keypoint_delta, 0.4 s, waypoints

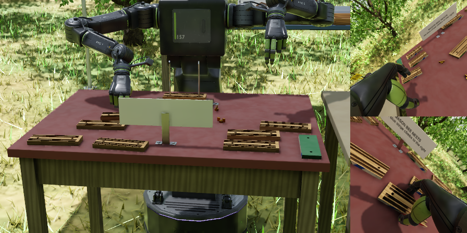R -192 592 1783, 1 100 0, -3 0 -100, 68, tips 15 5 124, 24 88 126, 6 88 125, -10 40 66, -21 39 60. L 332 403 1804, -2 100 1, 16 -1 99, 69, tips 15 -4 125, 24 -89 125, 6 -89 125, -10 -40 66, -21 -39 59. Base. Camera 616, -1 32 95, 100 2 0

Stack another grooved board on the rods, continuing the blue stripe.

R500508500500501495500501504t500503500i500497500m500497500l500500500 L500500500501500505500500496t500500500i500500500m500499500r500500500l500500500 B500500500
